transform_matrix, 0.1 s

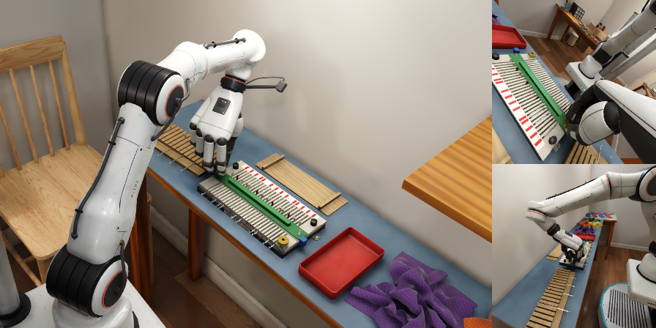R 516 189 59, 0 2 -100, -90 -44 -1, 7, tips 22 51 177, 34 82 178, 9 77 175, -14 57 94, -30 56 84. Base. Camera -182 -648 936, 53 57 -62, 77 -63 8
matrix: 0.436 -0.900 0.001 0.516 -0.900 -0.435 0.017 0.189 -0.015 -0.009 -1.000 0.059; gripper: 0.007; thumb: 0.022 0.051 0.177; index: 0.034 0.082 0.178; middle: 0.009 0.077 0.175; ring: -0.014 0.057 0.094; little: -0.030 0.056 0.084
base: 0.000 0.000 0.000

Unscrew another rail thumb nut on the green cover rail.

matrix: 0.822 -0.569 0.000 0.516 -0.569 -0.822 -0.003 0.188 0.002 0.002 -1.000 0.054; gripper: 0.011; thumb: 0.021 0.051 0.177; middle: 0.010 0.084 0.180
